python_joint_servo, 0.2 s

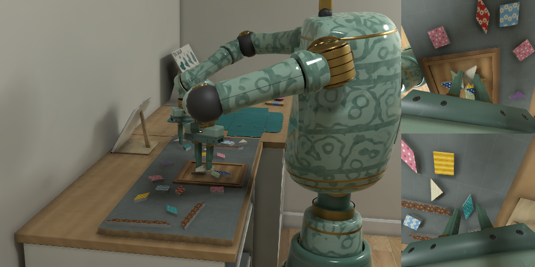R joints 92 45 -111 92 108 -78 -44, 495 -267 51, 0 0 -100, 91 41 0, 35. L joints 80 20 -95 106 104 -102 6, 392 41 70, 0 1 -100, 92 -39 -1, 25. Torso joints 348. Base. Camera 179 1568 594, 14 -95 -27, -99 -15 1
right.servo_j([1.607, 0.784, -1.942, 1.599, 1.886, -1.358, -0.772])
right.gripper.move(0.035)
left.servo_j([1.391, 0.353, -1.661, 1.843, 1.808, -1.779, 0.098])
left.gripper.move(0.025)
torso.move(0.348)
base.move(0.000, 0.000, 0.000)

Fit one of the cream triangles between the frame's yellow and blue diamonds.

right.servo_j([1.608, 0.784, -1.942, 1.601, 1.887, -1.359, -0.770])
left.servo_j([1.394, 0.211, -1.661, 1.647, 1.805, -1.740, 0.309])
left.gripper.move(0.021)
